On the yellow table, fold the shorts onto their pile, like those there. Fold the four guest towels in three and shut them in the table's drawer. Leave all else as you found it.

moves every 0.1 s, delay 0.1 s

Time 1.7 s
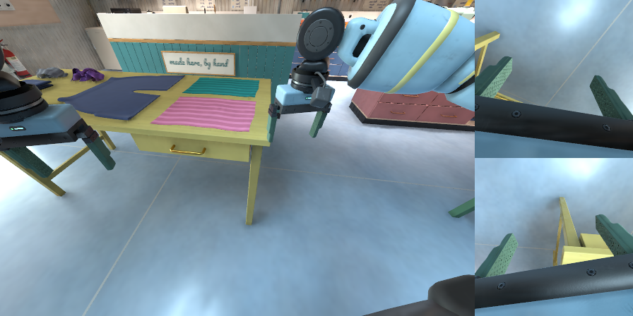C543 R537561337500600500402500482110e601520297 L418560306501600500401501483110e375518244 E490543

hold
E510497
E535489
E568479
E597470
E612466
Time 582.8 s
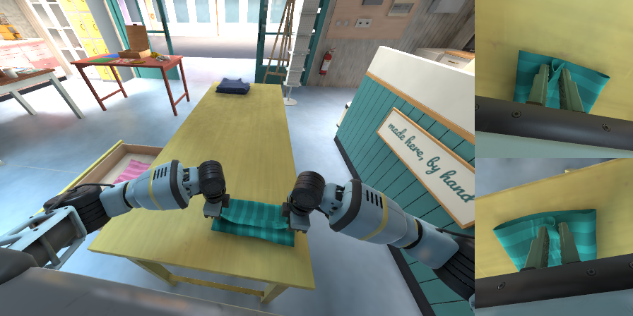C543 R547637312500600500485500401015e610584268 L483637322500600500515500599016e410584297 E509543

hold
R500499500
R500494500 L500494500
R500488500500500500497 L500488499500500500496
R500485500 L499485500
R500485500 L500485501499500501500
R497489504 L504489503498500501500
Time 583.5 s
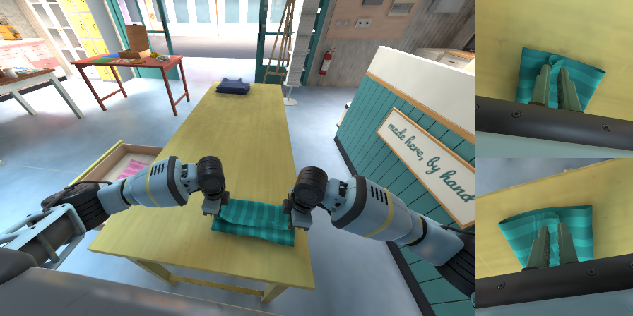C543 R547631312500600500486500401012e611581269 L483631322500600500515500599012e410582298 E509543

R494494508498500500500 L508494506498500500500
R491497514 L513498510498500500500
R488498519498500500500 L517498514498500500500
R488499518498500501500 L516499514498500500500
R491500515 L512500511
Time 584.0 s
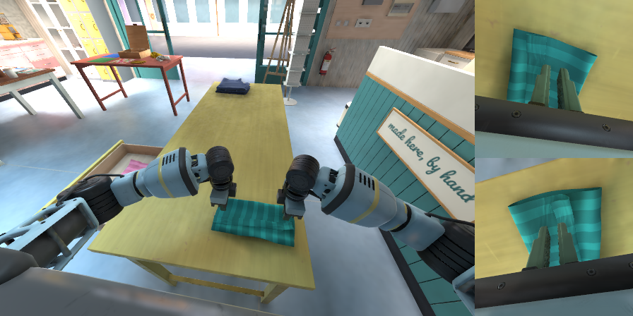C543 R542629319499600496485496401012e603580275 L489630328500600496515504599012e419581302 E509543

R495500508500500500500 L507500505
R498500502 L503500501500500500500
L500500500
hold
hold
R498503500 L501503499
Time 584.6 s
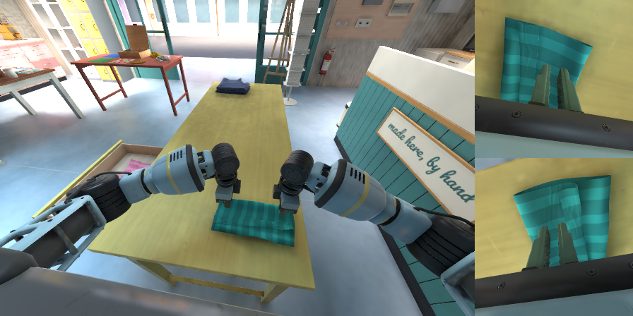C543 R541629321499600496485496401012e601580276 L491630329499600495515505599012e421581302 E509543

R497507501 L503507498
R495512501 L504511496
R495514501 L505513496
R496515501 L504515497
R498515501 L502515498
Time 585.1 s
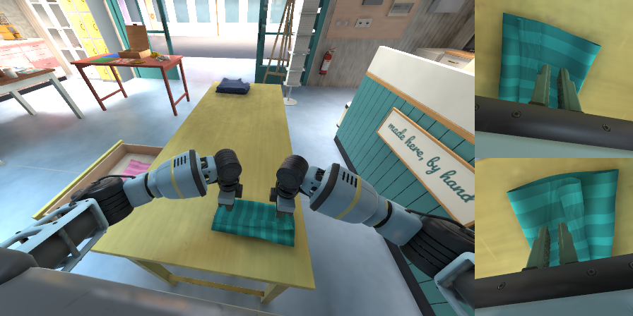C543 R539635322499600496485496401012e599583276 L493636328499600495515505599012e423583301 E509543

R498513500 L501513499
R499510500 L500509500
R500505500 L500505500
hold
hold
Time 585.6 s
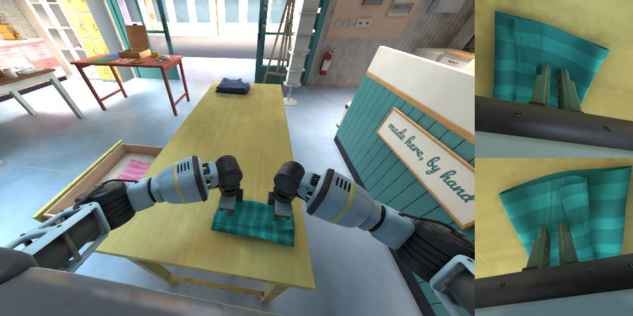C543 R538640322499600496485496401012e598584276 L494640327499600495515505599012e423585300 E509543

hold
hold
R500501500 L500501500
R500502500
L500501500
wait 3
L500501500
R500501499500500500508 L500501499500500500509
R499502497 L499501497
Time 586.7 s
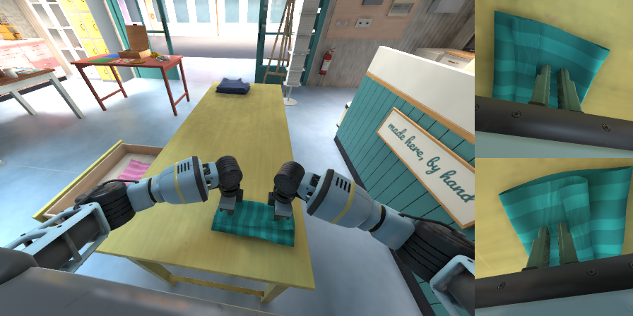C543 R538640322499600496485496401013e598585275 L494640327499600495515505599013e423585300 E509543

R499501495499500500512 L499502496500500500509
R499501495 L499501496
R500502496500500500508 L499501496500499500508
R500502496 L499502495
R500502496500500500508 L499501496500500501508
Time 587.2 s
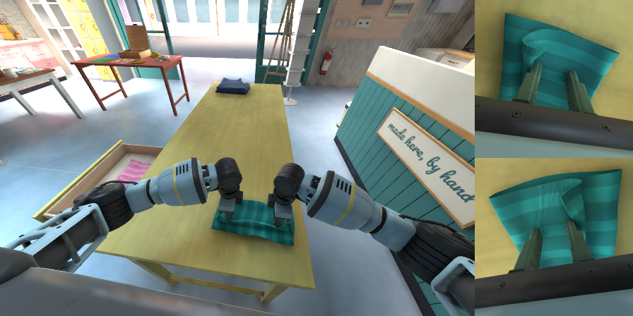C542 R538640320500600496486496401036e599585275 L493640325500600496514504599036e422586300 E509543

R500501495 L499501496
R500502495499500500508 L499501496500500500508
R499502495 L499501495
R499501496499500500507 L499501496499500500507
R500501495 L499501495
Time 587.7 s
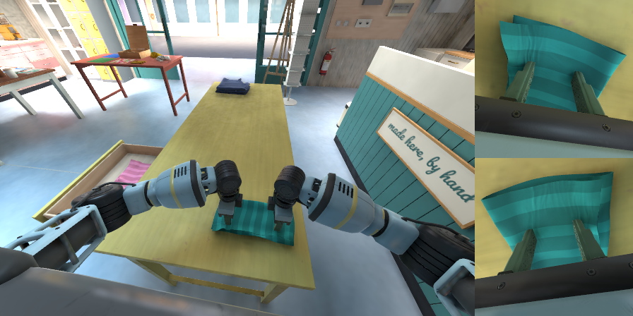C542 R537640317500600496486496401058e600586274 L493640323499600496514504599058e421587299 E509543

R500502496500500501508 L499502496500500500508
R500501496 L499501495
R500501496499500500508 L499501495499500500508
R499501495 L499501496
R499502495499500500508 L499502496499500501508
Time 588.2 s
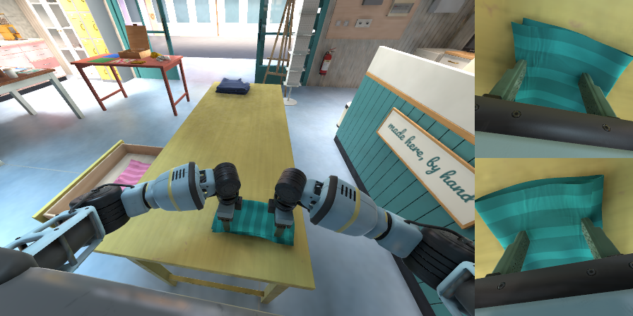C542 R537640315499600496486496401075e601586273 L493640320500600496514504599075e420587299 E509543

R500502495 L499501495
R500502497 L499501496
hold
hold
hold
